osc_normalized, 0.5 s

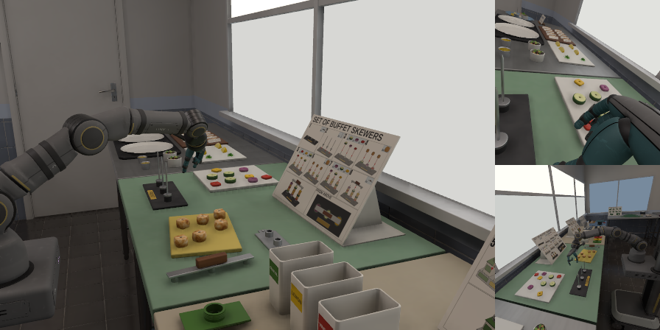R 577 324 106, -29 30 -91, 71 70 0, 33, tips 13 8 104, 13 70 105, 5 37 62. Base. Camera 288 -1038 473, 33 91 -25, 94 -34 -1

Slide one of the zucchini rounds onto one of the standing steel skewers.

[0.012, 0.007, -0.009, 0.000, 0.000, 0.000, 0.18, 0.000, 0.000, 0.000, 0.000, 0.000, 0.000, 0.000, 0.000, 0.000, 0.658, 0.379, 0.003]
